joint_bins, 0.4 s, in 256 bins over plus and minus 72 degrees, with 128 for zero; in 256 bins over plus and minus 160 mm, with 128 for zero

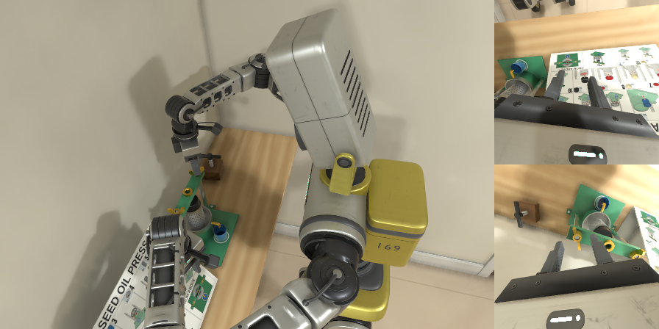R joints 97 37 -89 96 -84 95 -150, 459 -144 268, 0 0 -100, -50 86 0, 50. L joints 102 53 -97 123 97 -88 48, 363 186 242, 0 0 -100, 35 94 0, 44. Torso joints 466. Base. Camera 79 511 1049, 21 -64 -74, -97 -24 -7

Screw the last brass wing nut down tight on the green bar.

124 128 126 129 124 124 128 117 128 128 128 128 128 128 128 103 128 128 128 128
